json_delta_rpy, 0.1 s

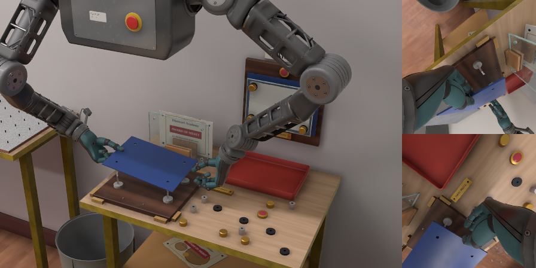R 99 -154 94, -4 93 -36, 0 -36 -93, 18, tips 15 30 124, 23 64 125, 6 64 125, -10 40 66. L 89 119 112, 0 -99 14, 1 14 99, 0, tips 14 -39 124, 23 -52 126, 7 -53 124, -10 -42 56. Base. Camera -1231 -764 1025, 80 36 -47, 42 -91 1

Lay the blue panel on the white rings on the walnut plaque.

{"right": {"position": {"x": -2.0, "y": -0.5, "z": -1.2}, "rotation": {"roll": -0.1, "pitch": 0.1, "yaw": -0.2}}}
